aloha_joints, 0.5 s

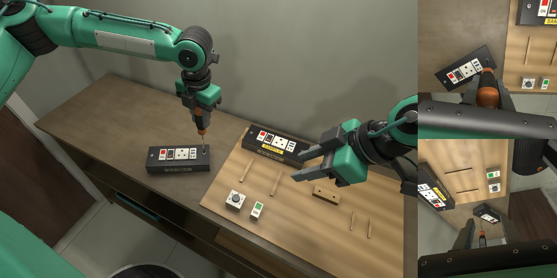R joints 119 74 -110 109 -51 76 123, 506 -322 244, 0 56 -83, -100 1 1, 46. L joints 109 12 -101 89 109 -83 65, 567 -41 203, 0 0 -100, -16 -99 0, 29. Torso joints 580. Base. Camera 195 -291 635, 56 34 -76, 48 -88 -4
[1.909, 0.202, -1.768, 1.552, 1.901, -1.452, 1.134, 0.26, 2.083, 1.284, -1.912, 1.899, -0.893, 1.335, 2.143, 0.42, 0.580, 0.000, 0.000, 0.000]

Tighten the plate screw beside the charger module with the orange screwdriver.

[1.838, 0.214, -1.683, 1.555, 1.830, -1.518, 0.077, 0.17, 2.085, 1.283, -1.911, 1.897, -0.892, 1.337, 2.144, 0.42, 0.579, 0.000, 0.000, 0.000]
